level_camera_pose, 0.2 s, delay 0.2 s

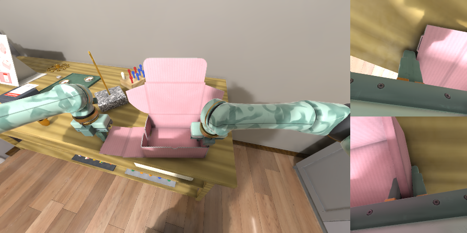R 107 405 268, -1 95 32, 100 2 -1, 13. L -295 414 275, 0 100 1, 100 0 0, 0. Base. Head 0 46. Camera 428, 0 72 70, 100 0 0
R527601317499595532600502499013 L426603319500600501600500500000 B500500500 E500500

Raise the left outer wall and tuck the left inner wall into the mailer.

R527604318499594534600501499013 L432597319500600500600500500000
